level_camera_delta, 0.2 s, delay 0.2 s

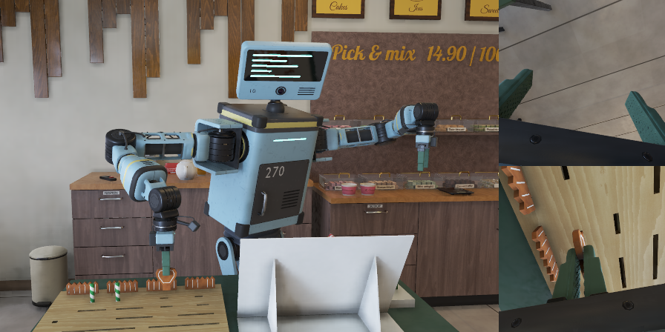R -237 459 1295, 0 100 0, 13 0 -99, 7. L 667 216 1782, -1 100 0, 48 0 88, 110. Base. Camera 1367, 0 12 99, 100 0 0

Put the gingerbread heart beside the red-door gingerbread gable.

R582470502500500500501 L500500500 B500500500
